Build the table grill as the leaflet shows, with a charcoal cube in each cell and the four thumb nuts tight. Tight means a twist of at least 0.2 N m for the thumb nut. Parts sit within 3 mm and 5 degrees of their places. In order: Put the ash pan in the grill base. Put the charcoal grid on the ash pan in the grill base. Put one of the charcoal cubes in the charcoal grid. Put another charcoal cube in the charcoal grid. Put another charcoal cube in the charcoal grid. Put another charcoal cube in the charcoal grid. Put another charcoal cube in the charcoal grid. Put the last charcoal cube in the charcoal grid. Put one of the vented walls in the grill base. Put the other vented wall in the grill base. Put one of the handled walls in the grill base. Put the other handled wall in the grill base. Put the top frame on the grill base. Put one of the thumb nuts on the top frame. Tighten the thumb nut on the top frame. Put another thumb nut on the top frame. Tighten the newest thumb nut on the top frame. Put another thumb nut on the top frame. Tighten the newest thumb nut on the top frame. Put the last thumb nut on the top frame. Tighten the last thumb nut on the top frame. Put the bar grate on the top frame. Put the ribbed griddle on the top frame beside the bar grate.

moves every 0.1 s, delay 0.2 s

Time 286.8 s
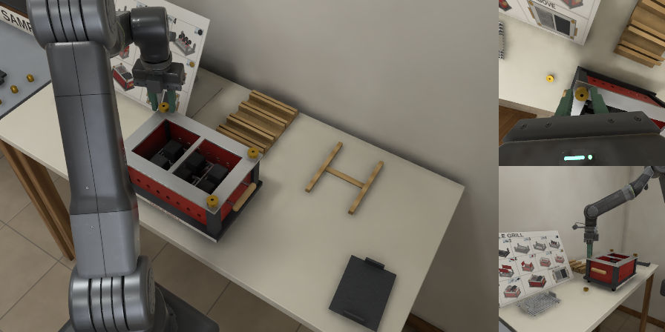C551 R452711463500600498599500485033e443595391

hold
R500499498500501500467
R500499498500509500500
R501499499500519500500
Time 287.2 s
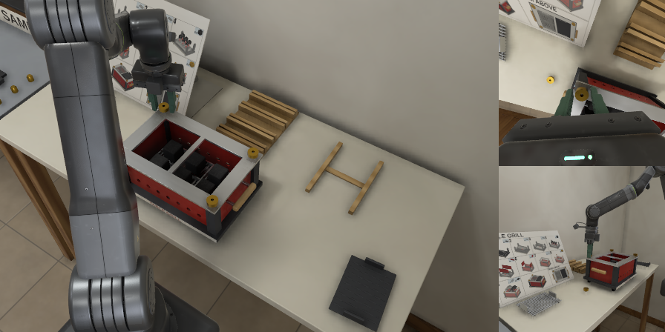C551 R452711463500600500599500485033e443595391

R501499499500533500500
R501499499500546500500
R501499499500551500500
R501499499500552500500
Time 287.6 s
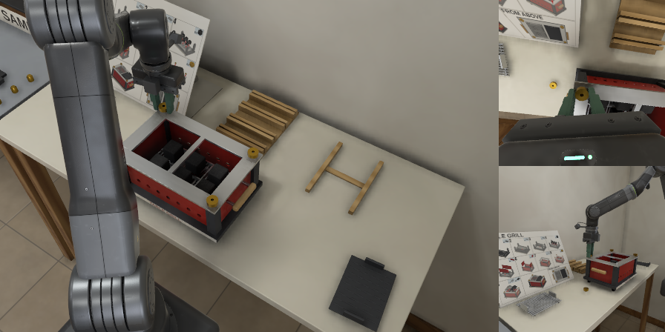C551 R452711463500600500591500458025e443595391

R501499499500553499500
R501499499500553499500
R501499498500552500500
R501499498500552500500
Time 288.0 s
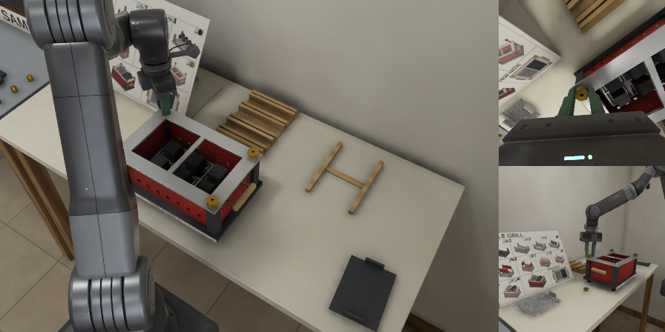C551 R452711463500600500535500406025e443595391

R501499498500553500500
R501499498500553500500
R501499498500552500500
R501499498500552500500
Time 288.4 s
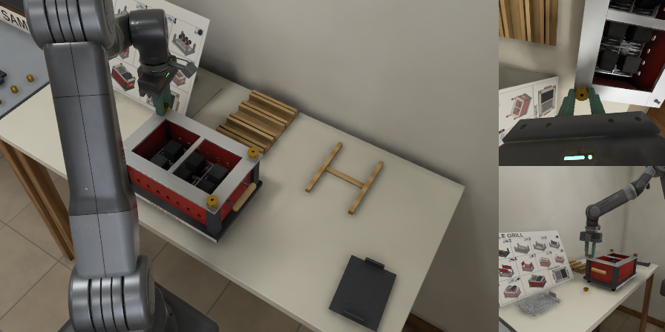C551 R452711463500600500458500409025e443595391

R501499498500553500500
R501499498500553500500
R501499498500552500500
R501499498500552500500
